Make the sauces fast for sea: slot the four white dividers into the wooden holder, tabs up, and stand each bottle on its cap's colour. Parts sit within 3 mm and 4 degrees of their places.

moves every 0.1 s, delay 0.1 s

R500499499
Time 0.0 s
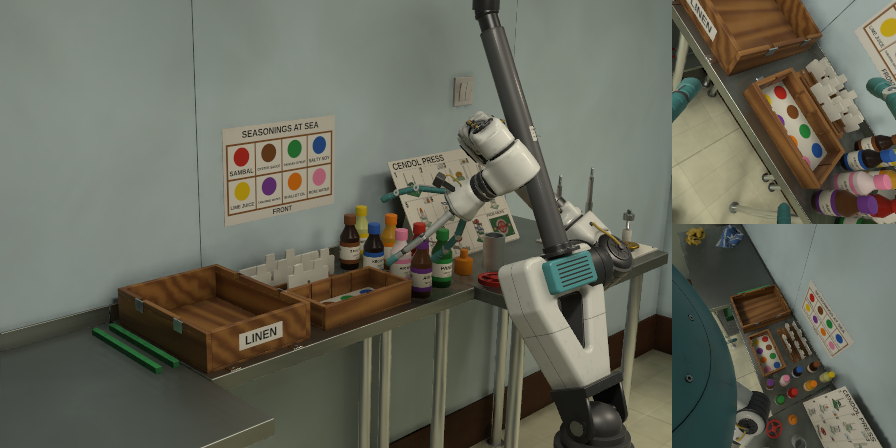C515 R536628687432562540535479591175t500404700i583548700m417548700e586585746

R501497498
R501492497e508490501
R502485496501500501500e514479500
R503477496e520469499
R503470496e523464499
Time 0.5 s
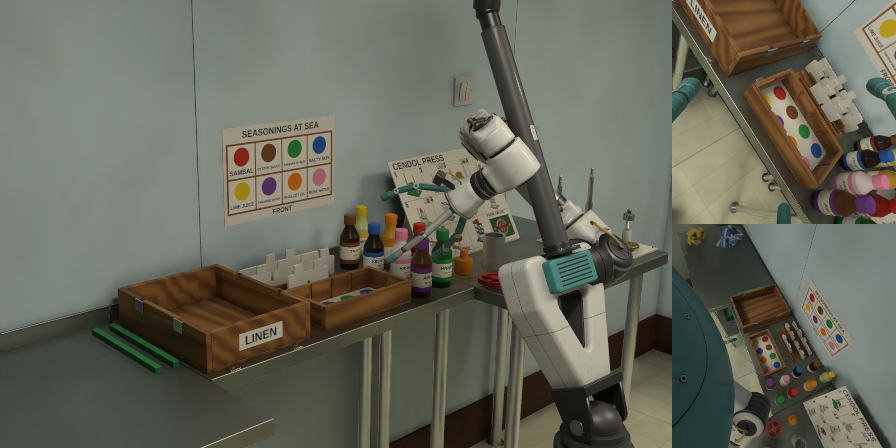C515 R536625686432561540535478591175t500404700i583548700m417548700e590579744

R502464497e524463500
R501464498500500500500e523464501
R501464498e521466501
R500467499e519468501
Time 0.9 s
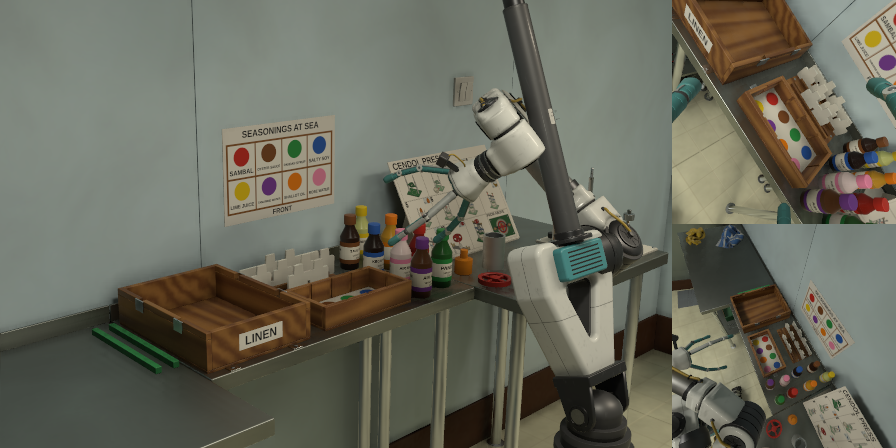C515 R537614685432561541535478591175t500404700i583548700m417548700e597567743

R500469499e518469501
R500472499e516471501
R500472499e515471500
R499471499e515471500
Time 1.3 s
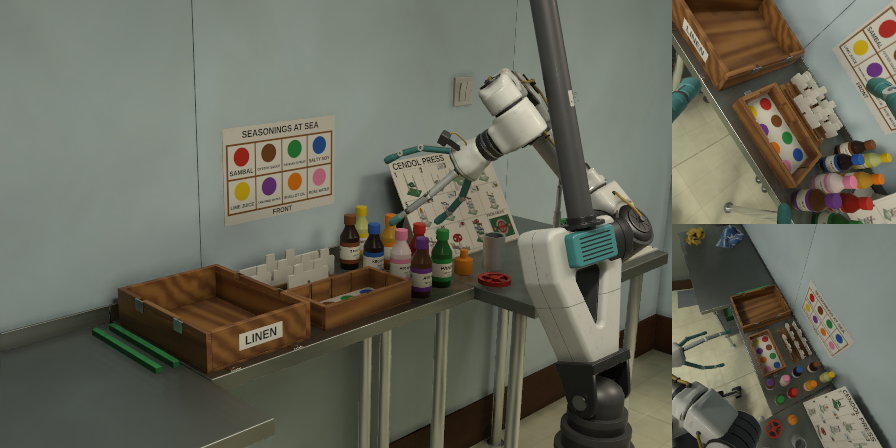C515 R537605685432561541535478591175t500404700i583548700m417548700e603557743

R499470500e515471500
R499471500e515472501
R499473500e513474501
R499474500e512474500
